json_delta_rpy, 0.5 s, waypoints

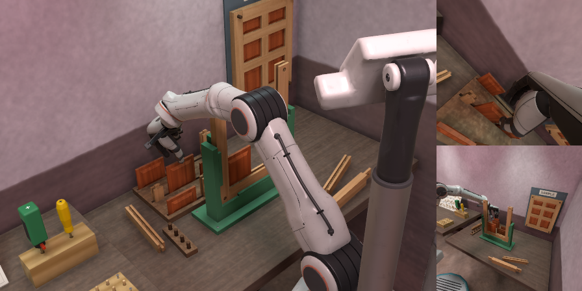R 763 -329 162, -10 -32 -94, 96 -28 0, 43, tips 21 35 177, 33 98 178, 8 99 178, -14 57 94, -30 56 85. Base. Camera -205 745 1133, 49 -67 -55, -83 -56 -5

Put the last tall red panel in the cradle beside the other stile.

{"arm": {"position": {"x": -1.0, "y": -1.5, "z": -20.1}, "rotation": {"roll": -0.5, "pitch": -0.1, "yaw": 0.0}, "grip": 0.23, "thumb": {"thumb_x": 0.0, "thumb_y": 6.0, "thumb_z": 0.0}, "index": {"index_x": 0.0, "index_y": -5.0, "index_z": 0.0}, "middle": {"middle_x": 1.0, "middle_y": -6.0, "middle_z": 0.0}, "little": {"little_x": 0.3, "little_y": 0.0, "little_z": 0.1}}}
